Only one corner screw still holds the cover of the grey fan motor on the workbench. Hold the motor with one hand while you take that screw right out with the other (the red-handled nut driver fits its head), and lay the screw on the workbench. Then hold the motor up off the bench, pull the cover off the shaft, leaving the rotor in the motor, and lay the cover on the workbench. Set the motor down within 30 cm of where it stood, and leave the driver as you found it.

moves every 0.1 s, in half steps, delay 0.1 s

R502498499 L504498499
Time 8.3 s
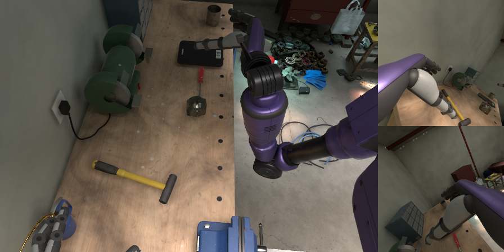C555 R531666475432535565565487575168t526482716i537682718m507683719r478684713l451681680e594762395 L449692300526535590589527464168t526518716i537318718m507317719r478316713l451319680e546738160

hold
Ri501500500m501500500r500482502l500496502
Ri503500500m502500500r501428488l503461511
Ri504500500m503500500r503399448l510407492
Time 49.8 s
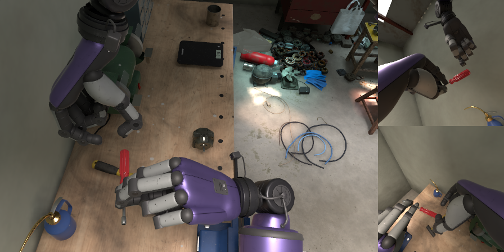C555 R460645342536590476407534488023t529548695i529617698m511576630r483570616l463569604e565557442 L471658312407534486534594504001t526433717i541407719m511405719r482425598l461427589e555694205

Ri500499500
Rt500495506i501503505m500500507
Rt499478518i499526519m498508538
Rt498454522i503548521m496546574
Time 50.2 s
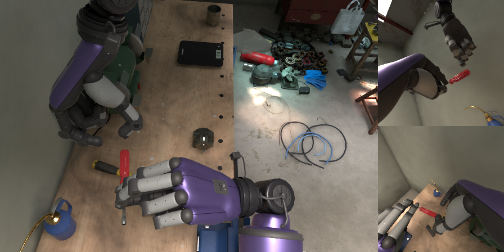C555 R460645342536590477407534488028t529544700i529621703m511575636r483570616l463569604e564557442 L471657312407534486534594504001t526433717i541407719m511405719r482425598l461427589e555694205

Rt498447513i509553510m499587574
Rt499460501i511532500m500584542
Ri509512498m503556511
Rt500493498i504503499m503526500
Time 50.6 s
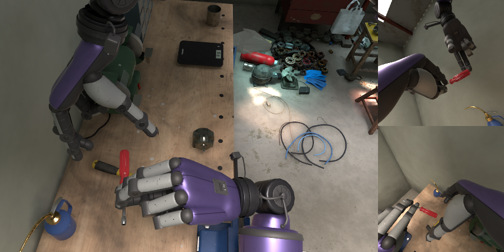C555 R460645342536590477407534488162t527486717i539681719m509666720r483570616l463569604e564557442 L471657312407534486534594504001t526433717i541407719m511405719r482425598l461427589e555694205

Rm502511499 Lr500499499
Lr501499499l499500500
Lt503476492
Ll501500500
Lr499500500
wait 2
R506498507t500503501i500498501m500499500
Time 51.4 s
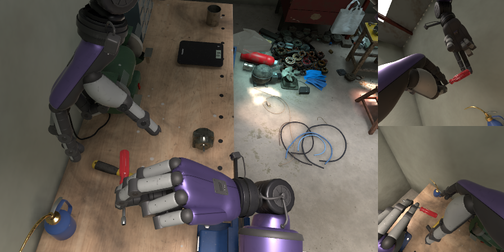C555 R460645342536590477407534488168t527482716i541682718m511683719r483570616l463569604e564557442 L471657312407534486534594504001t526433717i541407719m511405719r483424597l461427589e555694205

R521498540502500506500t500515501i500487501m500491500e512490507
R537500579505500511500t500517501i500485501m500488500e543486536
R549498601504500515500t499512500i500489500m500488500
R552500604504500515500t499511500i500490500m500488500
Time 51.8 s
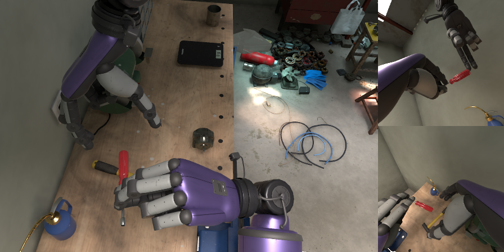C555 R465646353531593479405529489146t527498718i541668720m511672719r483570616l463569604e572553447 L471658311407534486534594504001t526433717i541407719m511405719r483424597l461427589e555694205

R547504601505498511500t499513500i500489500m500488500e560502548
R546504597506498509500t500513500i500490500m500488500e556500539
R546502597506498509500t500511500i500490500m500488500e554516541
R549502601509498510500t500510500i500489500m500488500e553532544
